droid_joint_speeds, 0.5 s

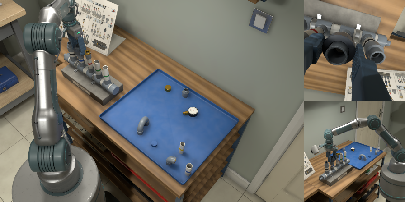R joints -42 37 75 0 69 46, 503 432 204, 0 0 -100, 6 100 0, 55. Torso joints 96. Base. Camera -138 -607 1209, 48 40 -78, 65 -76 1

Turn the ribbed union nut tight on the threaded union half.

[0.04, 0.03, -0.06, 0.01, 0.02, 0.95, 0.39, 0.000, 0.000, 0.000, 0.000]
